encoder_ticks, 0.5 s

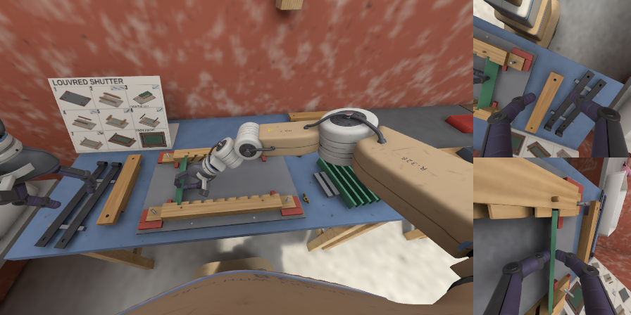R joints 80 -1 -105 73 -28 5 75, 397 154 44, 3 73 -69, 1 69 73, 2, tips 0 -9 145, 0 10 146. L joints 143 54 -130 126 -77 26 90, 307 362 187, 0 0 -100, -43 90 0, 53, tips 0 35 146, 0 -35 146. Torso joints 514. Base. Camera 98 -5 530, 64 -7 -76, -10 -99 0
2961,2035,858,2883,1733,2101,2906,2,0,-9,145,0,10,146,3679,2663,566,3487,1171,2338,3075,53,0,35,146,0,-35,146,514,0,0,2048

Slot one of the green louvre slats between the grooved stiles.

2957,2028,857,2873,1735,2101,2903,13,0,-16,145,0,15,146,3679,2662,567,3487,1171,2339,3075,54,0,35,146,0,-36,146,514,0,0,2048
